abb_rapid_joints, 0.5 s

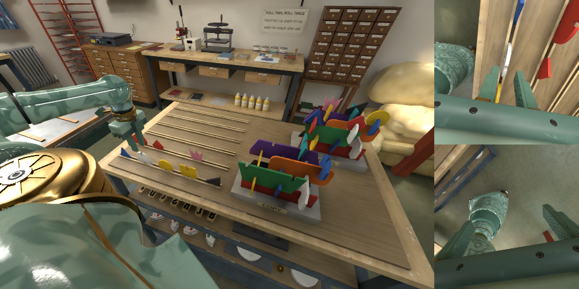R joints 151 63 -124 124 154 -112 91, 354 -289 293, 0 0 -100, 0 -100 0, 110. L joints 95 115 -96 109 119 -101 -40, 232 599 114, 0 0 -100, 90 43 0, 26. Torso joints 357. Base. Head 46 41. Camera 118 61 522, 52 54 -66, 72 -69 0
T_ROB_R: MoveAbsJ [150.6,63.1,-123.6,124.3,154.1,-111.7,90.9], vmax, fine, tool0;
T_ROB_R: g_MoveTo 110.0;
T_ROB_L: MoveAbsJ [95.1,115.3,-95.8,108.6,119.3,-100.6,-40.2], vmax, fine, tool0;
T_ROB_L: g_MoveTo 25.7;
Set_torso [356.9];
Set_base [0.0,0.0,0.0];
Set_head [46.0,40.9];

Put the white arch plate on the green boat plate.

T_ROB_R: MoveAbsJ [150.4,63.1,-123.6,124.4,153.9,-111.5,90.9], vmax, fine, tool0;
T_ROB_L: MoveAbsJ [95.7,115.1,-97.6,108.5,117.8,-99.1,-40.8], vmax, fine, tool0;
Set_base [0.1,0.0,0.0];
